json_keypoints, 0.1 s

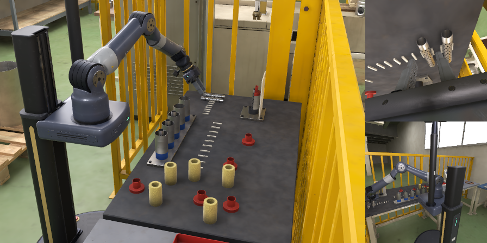R 382 580 56, 57 0 -82, 1 100 0, 36. Base. Camera 813 -1412 908, -23 86 -45, 97 26 0
{"arm": {"points": [313.4, 579.9, 153.9, 382.1, 551.4, 55.6, 382.4, 607.7, 55.6]}, "base": [0.0, 0.0, 0.000]}

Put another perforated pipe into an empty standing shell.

{"arm": {"points": [314.5, 579.6, 153.6, 383.3, 551.2, 55.4, 383.6, 607.6, 55.5]}, "base": [0.2, -0.2, 0.000]}
